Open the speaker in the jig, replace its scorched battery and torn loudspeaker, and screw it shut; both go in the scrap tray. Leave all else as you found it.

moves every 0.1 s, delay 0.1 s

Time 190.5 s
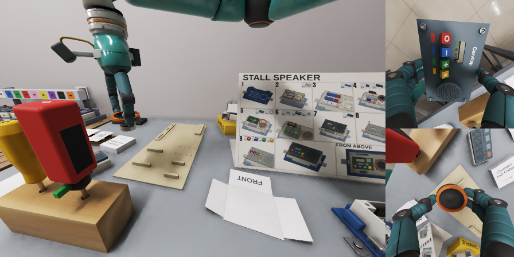C522 R462521316500600500439500580049t500467645i512533646m488533646e536463333 L412531216500600499440501580097t500558645i512444647m488444647e397453146 E454522

B493494486
B494495487
B496496490
B498498495
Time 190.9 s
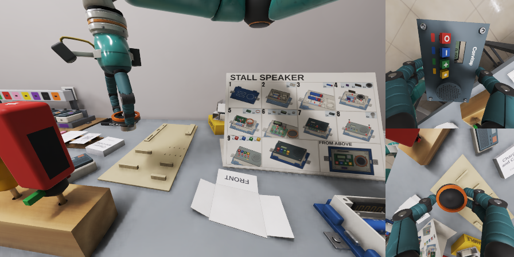C522 R462521316500600500439500580049t500467645i512533646m488533646e536463333 L412530216500600498440501580097t500558645i512444647m488444647e397453146 E454522

hold
B500500500
B499500499
B499499498
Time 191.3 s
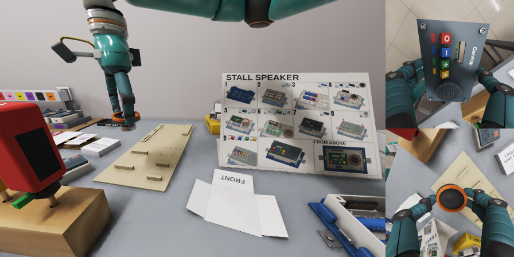C522 R462521316500600500439500580049t500467645i512533646m488533646e536463333 L412531216500600498440501580097t500558645i512444647m488444647e397453147 E454522

B499499497
B499499497
B498499496
B498498496
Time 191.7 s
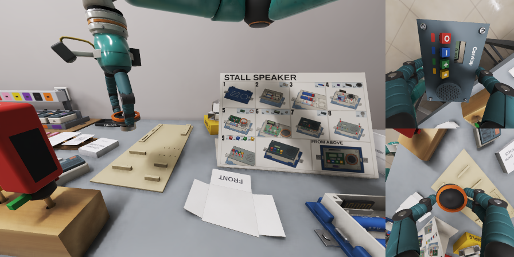C522 R462521316500600500439500580049t500467645i512533646m488533646e536463333 L412530216500600498440501580097t500558645i512444647m488444647e397453146 E454522

B498498495
B498498495
B497498494
B497498494
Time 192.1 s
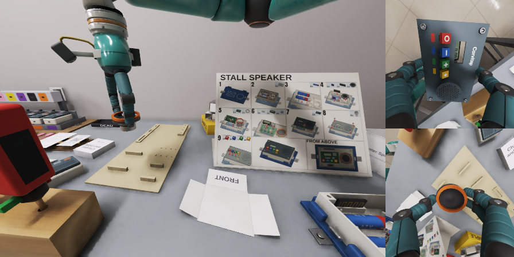C522 R462521316500600500439500580049t500467645i512533646m488533646e536463333 L412530216500600498440501580097t500558645i512444647m488444647e397453146 E454522

B497497493
B497497493
B497497493
B497497493
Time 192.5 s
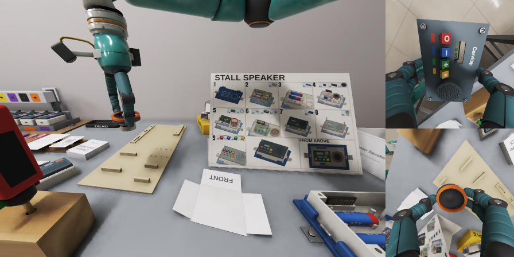C522 R462521316500600500439500580049t500467645i512533646m488533646e536463333 L412531216500600499440501580097t500558645i512444647m488444647e397453146 E454522

B496497492
B496497491
B496497491
B496497491
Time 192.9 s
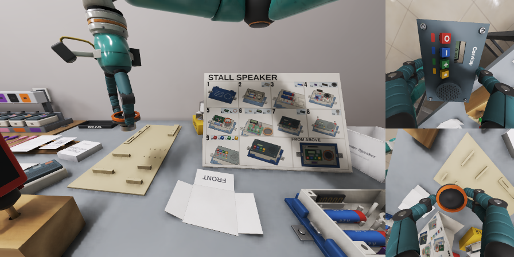C522 R462521316500600500439500580049t500467645i512533646m488533646e536463333 L412531216500600498440501580097t500558645i512444647m488444647e397453147 E454522

B496497491
B496496491
B496496491
B496497491
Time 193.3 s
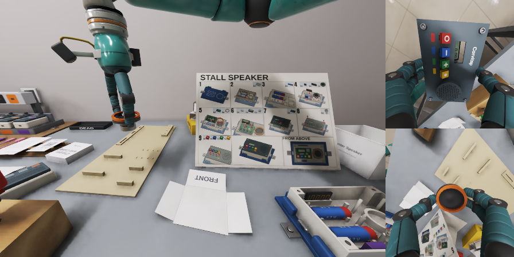C522 R462521316500600500439500580049t500467645i512533646m488533646e536463333 L412531216500600499440501580097t500558645i512444647m488444647e397453147 E454522

B496497491
B496497491
B496496491
B496496492
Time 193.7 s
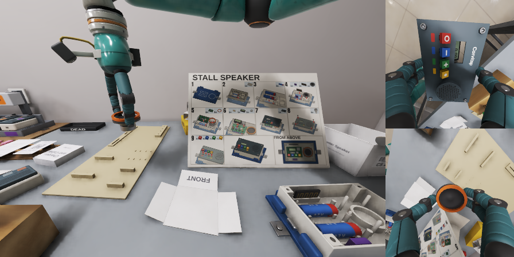C522 R462521316500600500439500580049t500467645i512533646m488533646e536463333 L412531216500600498440501580097t500558645i512444647m488444647e397453147 E454522

B496497492
B496497492
B497497492
B497497492
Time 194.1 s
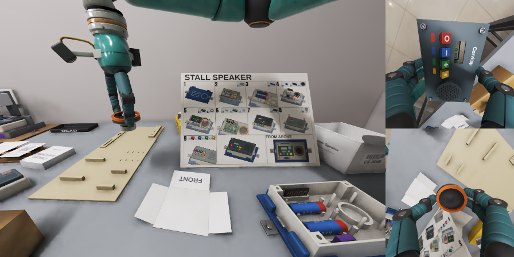C522 R462521316500600500439500580049t500467645i512533646m488533646e536463333 L412531216500600498440501580097t500558645i512444647m488444647e397453146 E454522

B497497492
B497497493
B497498494
B497498494
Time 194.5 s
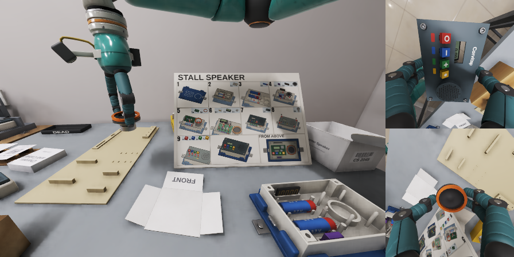C522 R462521316500600500439500580049t500467645i512533646m488533646e536463333 L412531216500600498440501580097t500558645i512444647m488444647e397453146 E454522

B497498494
Ri500487498m500485497 B498498494
B498498495
B498498496
